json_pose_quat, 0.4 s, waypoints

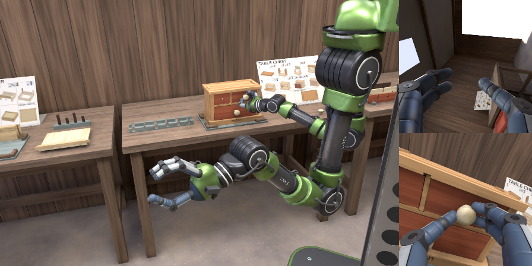R 587 -399 956, 65 -76 0, -68 -59 44, 21, tips 0 -20 145, 12 18 146, -12 18 146. L 389 664 1114, 56 79 26, 15 21 -97, 40, tips 0 29 145, 12 -28 147, -12 -28 147. Base. Camera 28 1109 1489, 45 -79 -41, -88 -47 -5
{"right": {"position": [0.587, -0.399, 0.956], "rotation": [0.433, 0.694, -0.140, 0.558], "gripper": 0.021, "thumb": [0.000, -0.020, 0.145], "index": [0.012, 0.018, 0.146], "middle": [-0.012, 0.018, 0.146]}, "left": {"position": [0.389, 0.664, 1.114], "rotation": [0.755, -0.582, 0.184, -0.239], "gripper": 0.040, "thumb": [0.000, 0.029, 0.145], "index": [0.012, -0.028, 0.147], "middle": [-0.012, -0.028, 0.147]}, "base": [0.000, 0.000, 0.000]}

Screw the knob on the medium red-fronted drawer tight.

{"right": {"position": [0.586, -0.398, 0.955], "rotation": [0.357, 0.667, -0.230, 0.612], "gripper": 0.024, "thumb": [0.000, -0.022, 0.145], "index": [0.012, 0.020, 0.146], "middle": [-0.012, 0.020, 0.146]}, "left": {"position": [0.390, 0.664, 1.114]}}
